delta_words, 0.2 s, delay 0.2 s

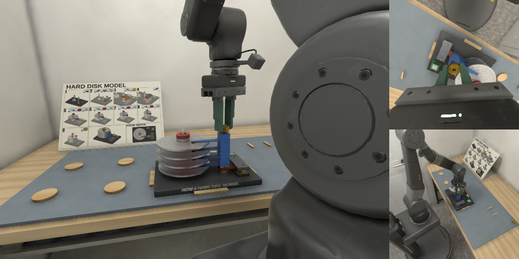R 70 109 476, -1 100 0, -75 -1 -67, 27. Base. Camera 261, -1 24 97, 100 3 0

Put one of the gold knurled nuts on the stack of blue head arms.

R right 1 down 1 cw 6 close 8 B500500500
